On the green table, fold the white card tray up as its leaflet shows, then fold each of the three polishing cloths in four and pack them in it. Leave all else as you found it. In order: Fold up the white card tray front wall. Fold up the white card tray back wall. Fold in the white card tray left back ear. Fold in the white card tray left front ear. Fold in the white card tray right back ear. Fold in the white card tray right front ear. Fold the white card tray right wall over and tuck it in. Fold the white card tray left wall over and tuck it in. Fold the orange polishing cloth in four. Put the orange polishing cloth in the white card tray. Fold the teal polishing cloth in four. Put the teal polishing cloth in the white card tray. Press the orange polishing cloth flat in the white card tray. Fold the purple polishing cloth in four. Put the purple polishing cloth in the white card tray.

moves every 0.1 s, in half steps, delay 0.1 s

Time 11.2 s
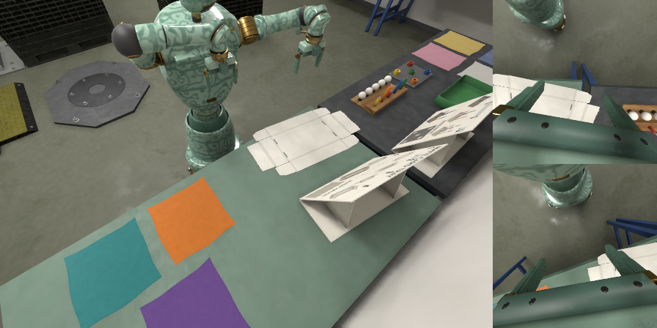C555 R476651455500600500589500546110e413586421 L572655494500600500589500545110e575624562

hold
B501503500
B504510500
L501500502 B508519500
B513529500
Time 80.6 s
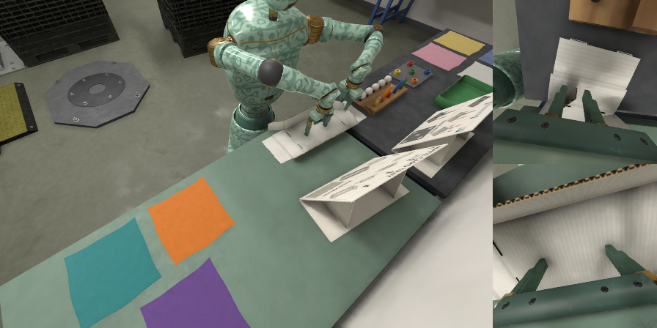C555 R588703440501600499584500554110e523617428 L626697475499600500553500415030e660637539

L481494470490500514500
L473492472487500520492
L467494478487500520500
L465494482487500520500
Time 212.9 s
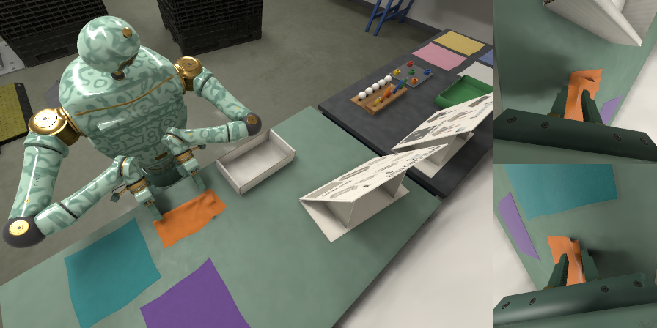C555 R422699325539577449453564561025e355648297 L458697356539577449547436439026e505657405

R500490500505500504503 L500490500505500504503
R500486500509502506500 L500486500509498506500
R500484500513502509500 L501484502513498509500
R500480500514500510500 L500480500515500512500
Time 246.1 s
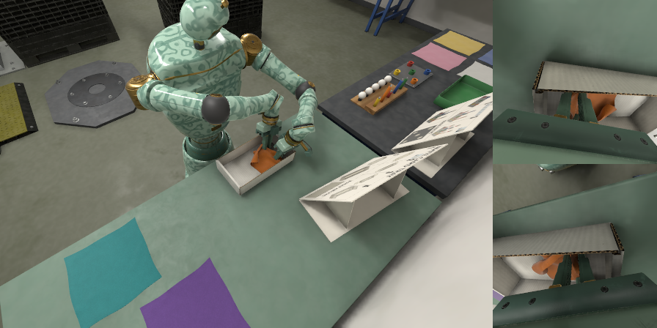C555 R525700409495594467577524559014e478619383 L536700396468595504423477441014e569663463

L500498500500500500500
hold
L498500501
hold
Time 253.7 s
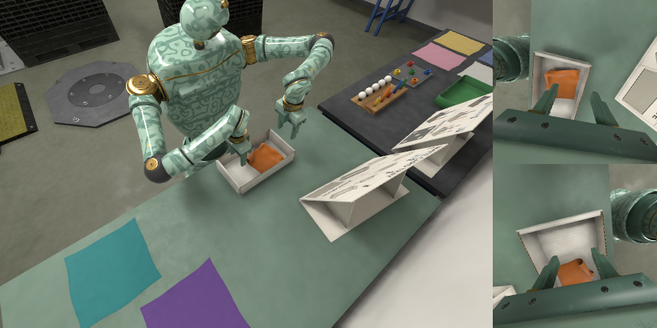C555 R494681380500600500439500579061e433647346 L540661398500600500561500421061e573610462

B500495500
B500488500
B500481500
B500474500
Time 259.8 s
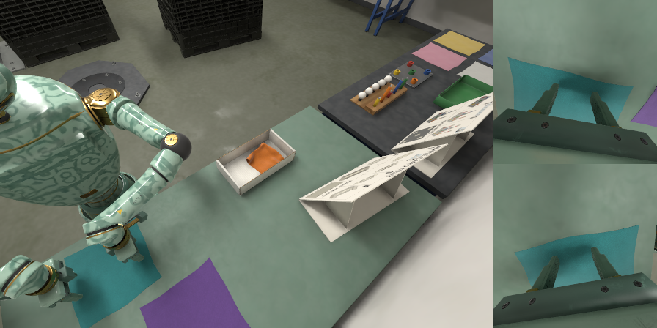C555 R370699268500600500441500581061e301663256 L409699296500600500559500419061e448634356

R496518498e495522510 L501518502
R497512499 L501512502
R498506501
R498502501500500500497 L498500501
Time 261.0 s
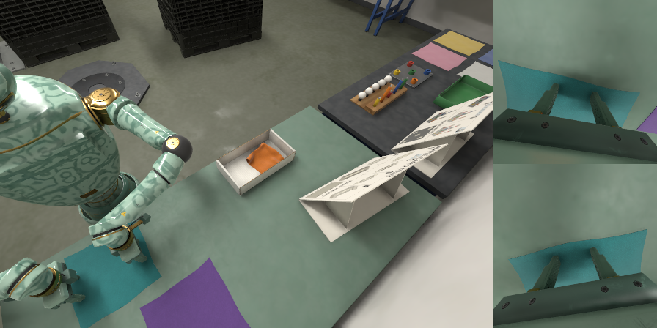C555 R369704268500600500441500581061e300668258 L409704297500600500559500419060e448637357

R498502501500500500497
L500502500
L500504500
R500504500
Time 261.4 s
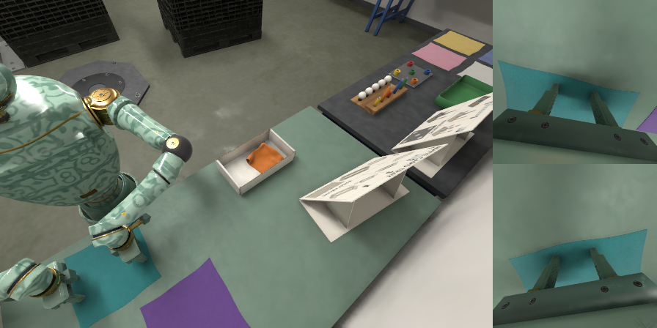C555 R369704268500600500441500581058e300668258 L409704297500600500559500419060e448637357

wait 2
L500506500
R500506500500500500503
R500504500500500500494 L500504500500500500490
L500504500500500500490
L500506500500500500494
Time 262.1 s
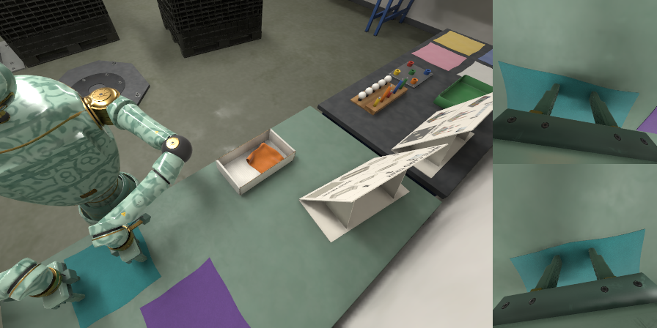C555 R369704268500600500441500581052e300668258 L409704297500600500559500419050e448637357

R498506501 L498504501500500500504
R498504501500500500494 L499504503500500500495
hold
L500506500
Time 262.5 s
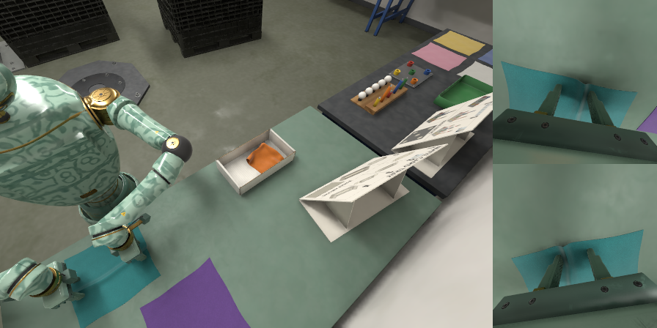C555 R369704268500600500441500581046e300668258 L409704297500600500559500419047e448637357

R500506500
R500506500502500499494 L500504500500500500493
R500504500
R500504500500500500493 L500506500500500500494
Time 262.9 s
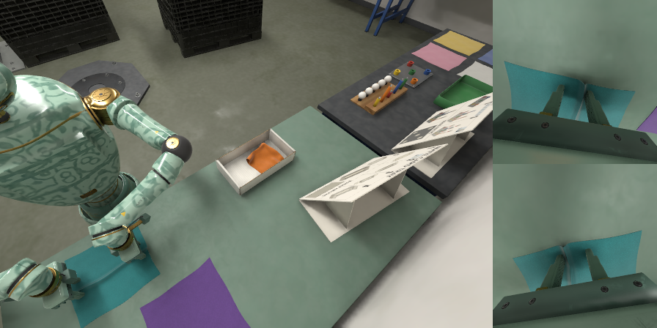C555 R369704268500600500441500581040e300668258 L409704297500600500559500419040e448637357

hold
R498506501500500500494 L501504502500500500494
hold
R500504500500500500494 L500506500500500500493
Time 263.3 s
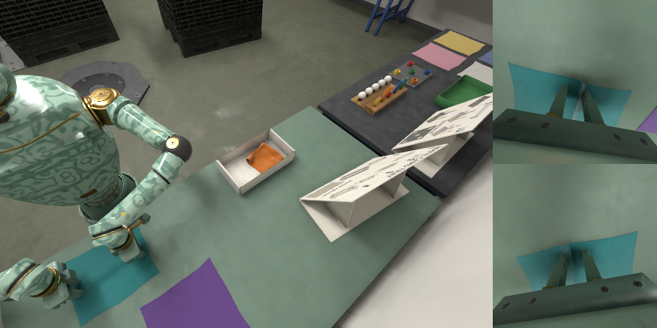C555 R369704268500600500441500581028e300668258 L409704297500600500559500419028e448637357

hold
R500504500500500500493 L500506500500500500494
L500504500
R498506501500500500493 L501504502500500500492
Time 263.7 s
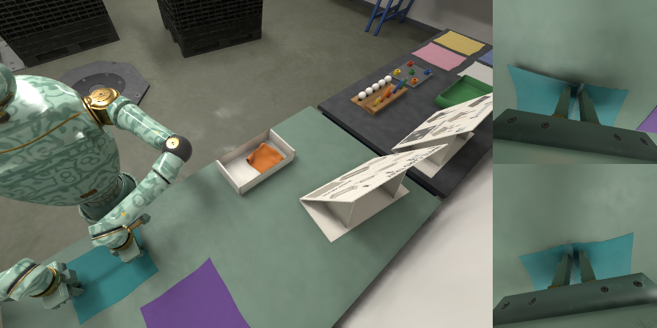C555 R370704268500600500441500581017e300668258 L409704297500600500559500419017e448637357

L501506502
R498504501500500500496 L501506502500500500497
hold
hold
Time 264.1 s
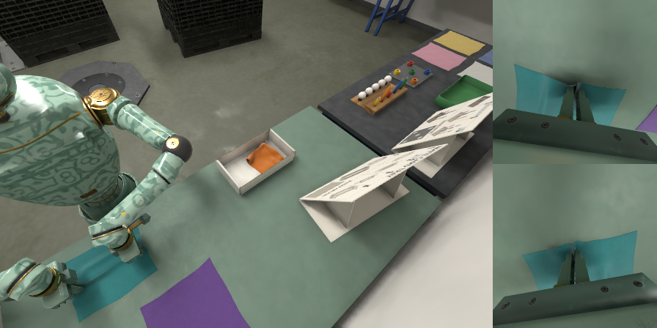C555 R370704268501600500441500581004e300668258 L409704297500600500559500419007e448637357

hold
R497506499
L501504502
hold
L501506502
R498504501
hold
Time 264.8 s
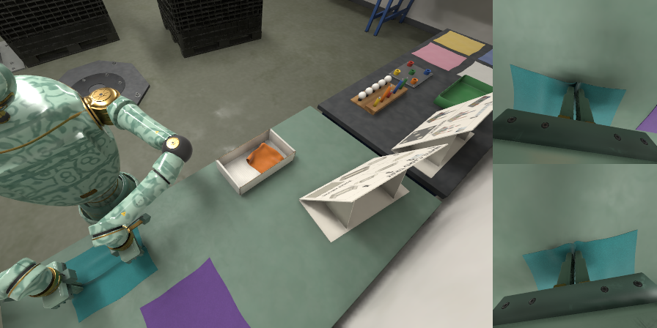C555 R370704268501600500441500581004e300668258 L409704297500600500559500419006e448637357

hold
hold
R499506498
hold
hold
R497504499
hold
hold
hold
R500506500
hold
hold
R497504499
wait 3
R500506500
hold
hold
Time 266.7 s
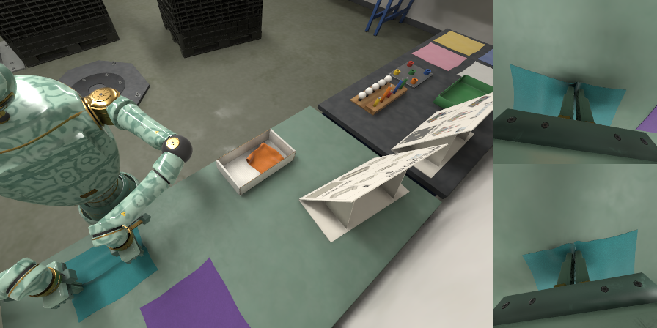C555 R370704268501600500441500581004e300668258 L409704297500600500559500419006e448637357

R497504499
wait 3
R500506500
hold
hold
R499504498
hold
hold
R498504501500500500495
hold
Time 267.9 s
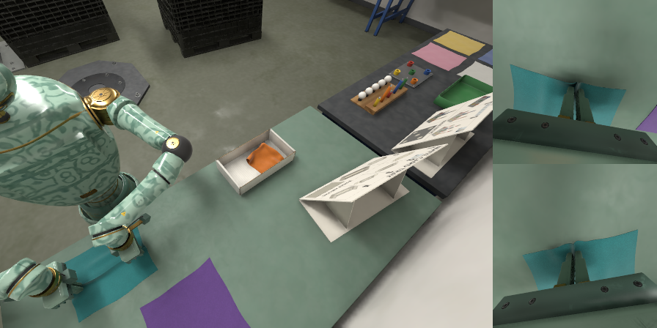C555 R370704268501600500441500581004e300668258 L409704297500600500559500419006e448637357

R498506501
hold
hold
hold
R500504500
hold
hold
R498506501
hold
hold
R498504501
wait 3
R500506500
hold
hold
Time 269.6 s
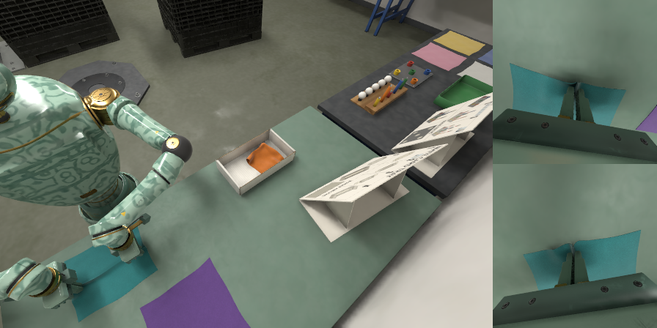C555 R370704268501600500441500581002e300668258 L409704297500600500559500419006e448637357

R498504501 L499504503
R497502499 L499502503
L501500502
R500500500
R500498500 L500498500500500500495
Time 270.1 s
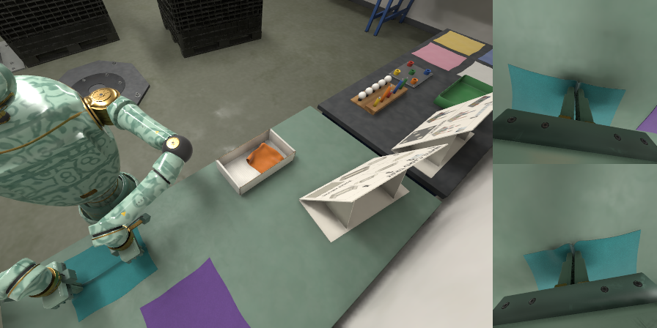C555 R369704268501600500441500581002e300668257 L409704297500600500559500419005e448637357

hold
R498496501 L500496500
L498496501
R498496501 L498496501
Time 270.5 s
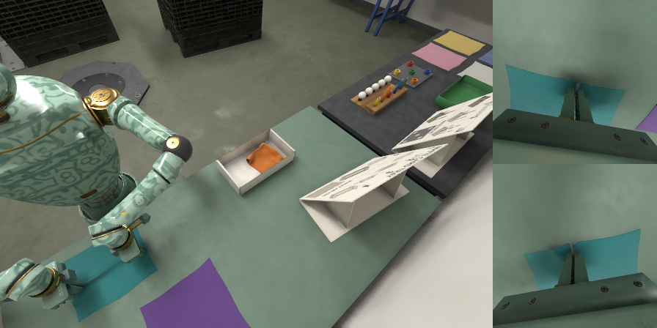C555 R369703268501600500441500581002e300667257 L410703297500600500559500419005e448637357

R500496500 L501496502
hold
L498498501
hold
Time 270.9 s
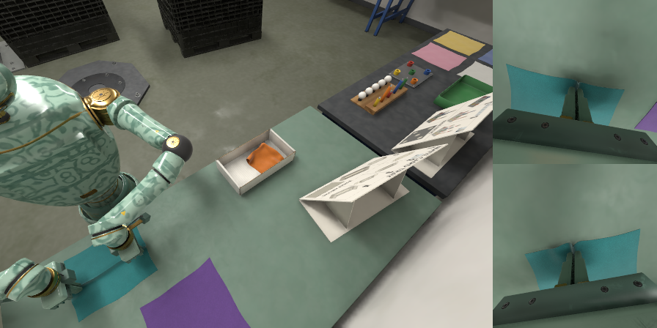C555 R369703268500600500441500581002e300667257 L410703297500600500559500419002e448636357

hold
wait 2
R499496503500500500523 L500498500500500500523
R499496503500500500540 L498496501500500500540
R496496505500500500539 L496496505500500500540
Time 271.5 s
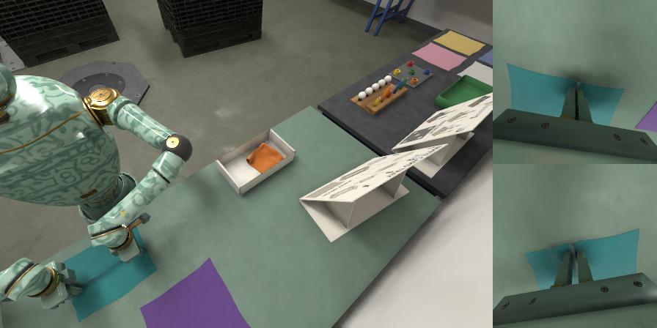C555 R369702268501600500441500581026e300667257 L409702297500600500559500419017e448636357

R493496507500500500523 L494496509500500500532
R490498511 L491498513
R490500514 L490498514
R492500510 L494500509
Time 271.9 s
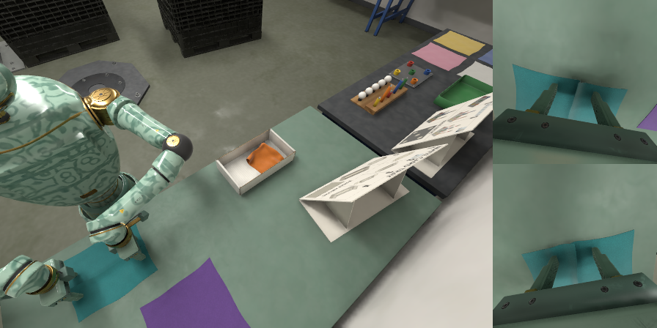C555 R368702270501600500441500581064e299666256 L408702299500600500559500419064e448636357

hold
L498500501
hold
R501498502500500500486 L498500501500500500486
R501502502 L498502501
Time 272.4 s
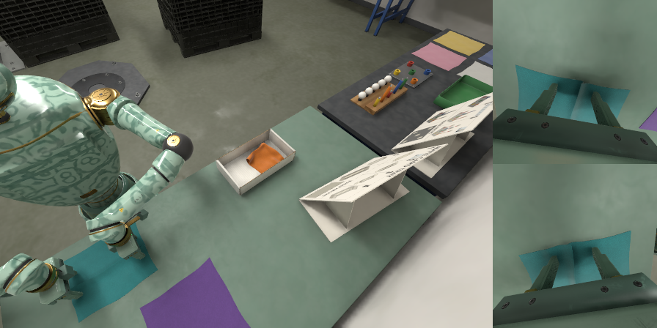C555 R367702270500600500441500581064e298666256 L408702299500600500559500419064e449635358

R500506500499502503500 L500506500
R500508500 L500508500
R500506500 L498506501
L498504501
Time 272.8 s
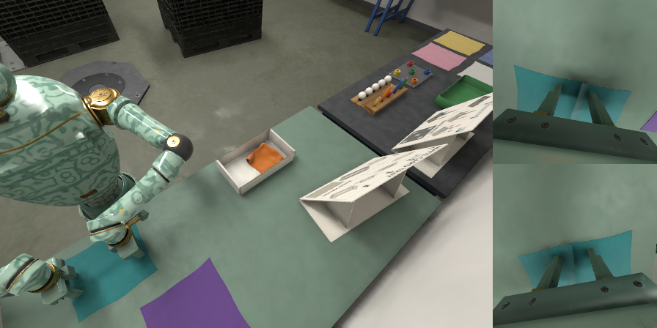C555 R368703270499600500442500581050e299666256 L408703299500600500559500419050e449636358

hold
hold
R500500500
hold
hold
R499500498
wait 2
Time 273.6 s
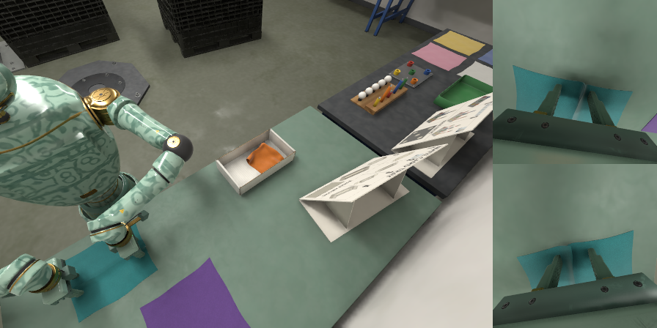C555 R368704270499600500442500581050e299666257 L407704299500600500559500419050e448637357

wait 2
R498502501 L500502500
R498504501 L500504500
R498506501
L500506500
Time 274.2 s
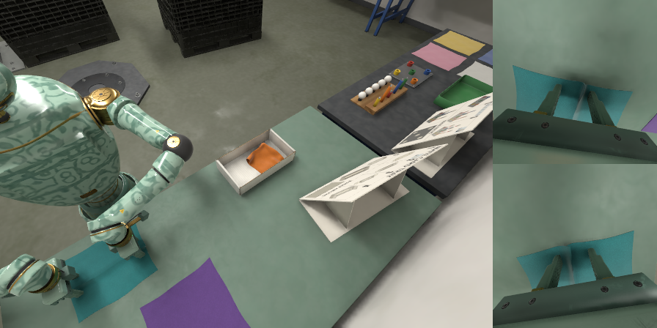C555 R368704270500600500442500581050e299667257 L407704299500600500559500419050e448637357

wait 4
R500508500
hold
hold
R498506501500500500490 L500506500500500500490
R498506501500500500490 L500506500500500500490
L500506500500500500490
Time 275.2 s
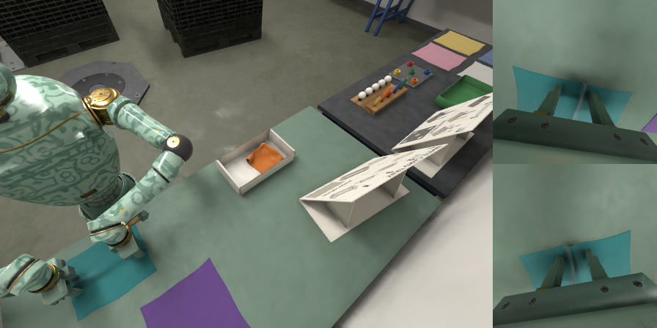C555 R367704270500600499442500581040e299667257 L407704299500600500559500419041e448637357

R500504500500500500504 L500506500500500500503
R500504500500500500497 L500506500500500500496
R500506500
hold
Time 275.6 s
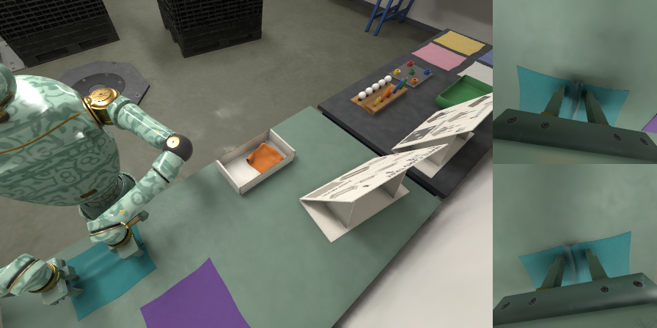C555 R367704270499600499442500581040e299667257 L407704299500600500559500419037e448637357

hold
hold
hold
R500506500500500500492 L501506502500500500492
hold
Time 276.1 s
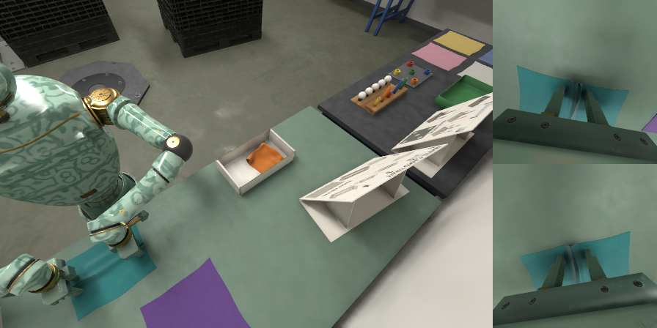C555 R367704270499600499442500581030e299667257 L407704299500600500559500419037e448637357

R500504500
L500504500500500500503
R500506500502500499495 L500506500500500500495
L500506500500500500490
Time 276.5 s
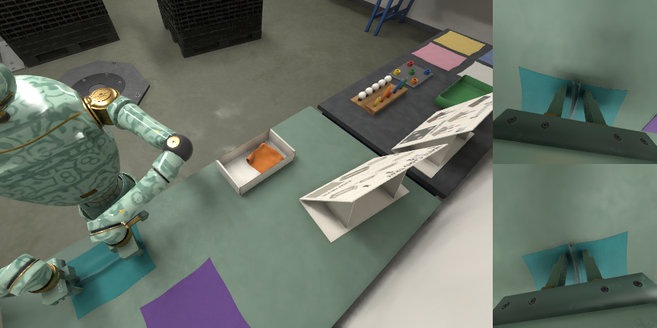C555 R368704270500600500442500581025e299666257 L407704299500600500559500419032e448637357

R498506501500500500500
L500506500500500500504
R500506500500500500493 L500506500500500500497
hold
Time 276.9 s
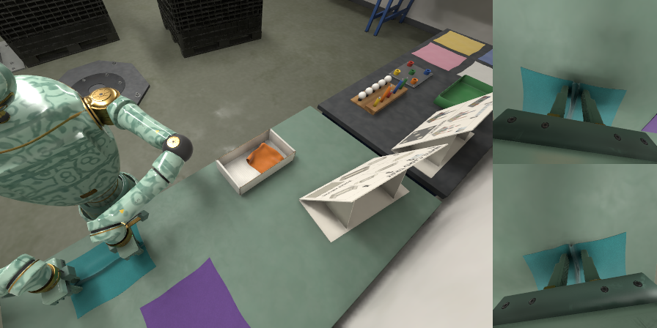C555 R367704270500600500442500581018e298667257 L407704299500600500559500419022e448637357

hold
hold
R500506500500500500493 L501506502500500500490
L501506502500500500490
L502506499500500500504
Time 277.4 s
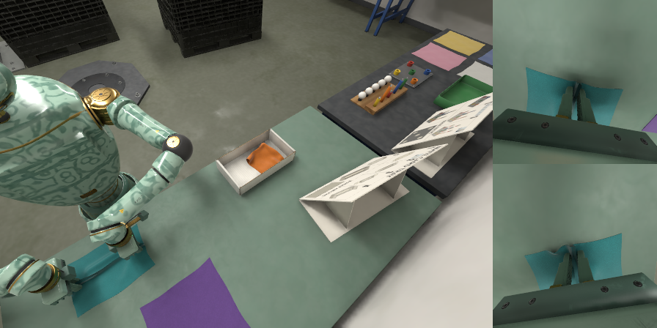C555 R367704270500600500442500581012e298667257 L407704299500600500559500419010e448637357

R500504500
R500504500500500500496 L501506502500500500493
R500506500 L501506502500500500493
hold
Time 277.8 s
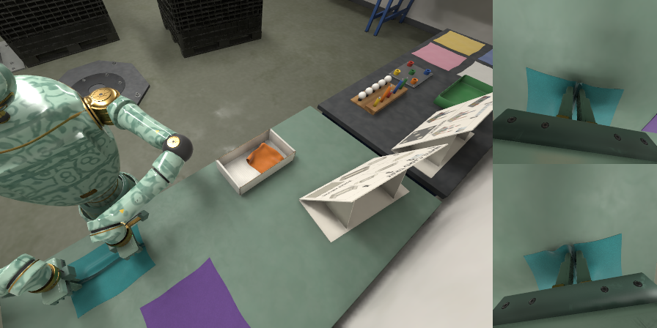C555 R368704270500600500441500581007e298667257 L407704299500600500559500419006e448637357

L500506500500500500503
R500506500500500500495 L500506500500500500495
hold
hold
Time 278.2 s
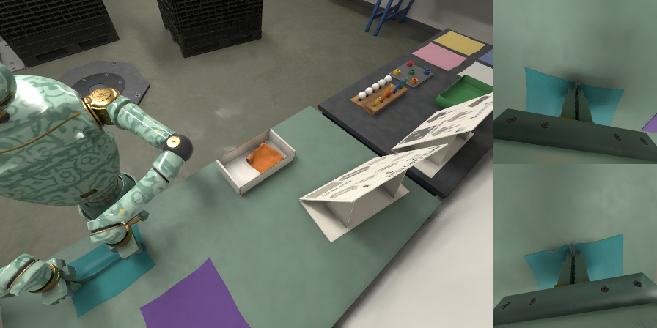C555 R368704270500600500441500581003e298667257 L407704299500600500559500419003e448637357

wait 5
R500502500
R500500500 L500502500
R498498501 L500500500
R498496501 L499498503
R500494500 L499496503
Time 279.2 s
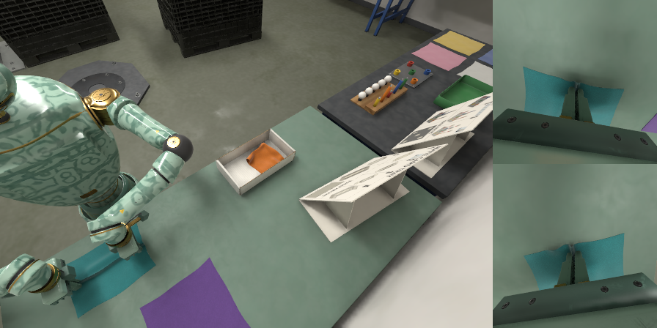C555 R367703270500600500441500581003e298666257 L407704299500600500559500419003e448637357

R500494500 L500496500
L500496500
hold
hold
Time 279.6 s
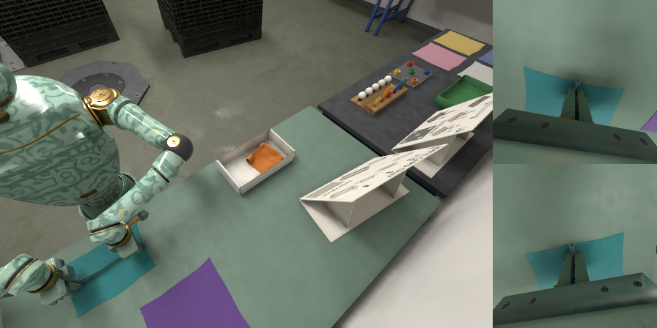C555 R368703270500600500441500581003e299666256 L407703299500600500559500419003e449636358

hold
R498494501 L500494500
R500486500 L500486500500498500500
R500478500 L498478501
R500472500501498502500 L499472503
